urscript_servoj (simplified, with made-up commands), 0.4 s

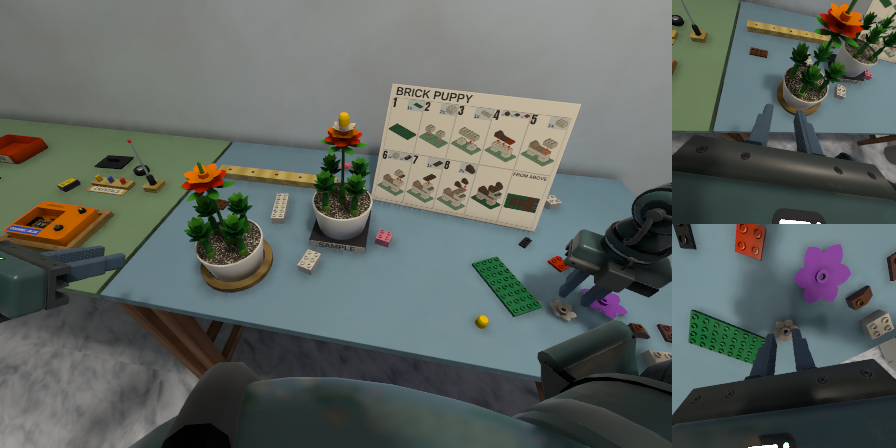R joints 98 118 -111 119 -100 79 -124, 218 -521 52, 0 0 -100, -80 -60 0, 23. L joints 114 78 -124 132 -113 29 -154, 449 203 181, 61 -51 -61, -64 -77 1, 30. Torso joints 348. Base. Head -19 45. Camera 106 -27 498, 67 -23 -71, -33 -94 0
right: servoj([1.7043, 2.0583, -1.9365, 2.0684, -1.7486, 1.3837, -2.1704])
right: rq_move(202)
left: servoj([1.9895, 1.3663, -2.1614, 2.2961, -1.9807, 0.5051, -2.6885])
left: rq_move(185)
set_torso([0.348])
set_base([0.000, 0.000, 0.0000])
set_head([-0.3339, 0.7863])

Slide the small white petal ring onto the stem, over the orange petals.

right: servoj([1.6992, 2.0608, -1.9474, 2.0700, -1.7550, 1.3696, -2.1693])
